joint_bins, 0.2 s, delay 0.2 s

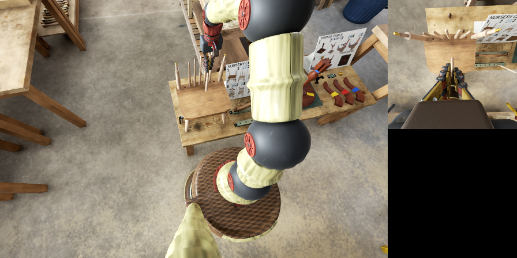R joints 3 14 29 86 0 50 -4, 615 -36 537, -1 -1 -100, 1 -100 1, 7. Torso joints 330. Base. Camera 32 178 1236, 35 -8 -93, -23 -97 0

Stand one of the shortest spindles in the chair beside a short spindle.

116 144 123 112 128 134 140 9 128 128 128 128
